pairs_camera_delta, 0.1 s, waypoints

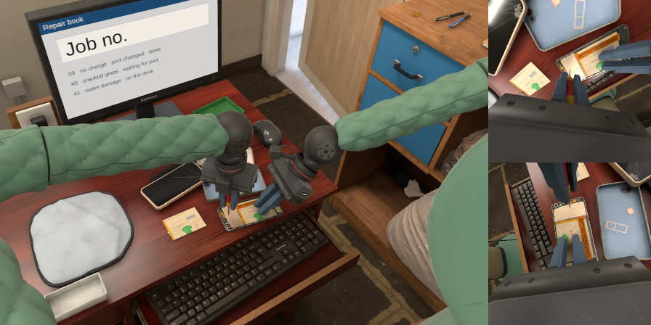R 41 104 1028, -65 68 33, -38 -67 64, 13. L -34 90 990, -4 71 71, 94 26 -20, 13. Base. Camera 824, 4 -70 -71

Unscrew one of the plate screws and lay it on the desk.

R: position x=+0 y=+4 z=+3 rotation rx=+0.1 ry=+0.4 rz=-0.3 grip=+1 | L: position x=+0 y=+1 z=+0 rotation rx=+0.3 ry=-0.1 rz=-0.4 grip=-13 | base forward=+0 left=+0 turn_left=+0.0
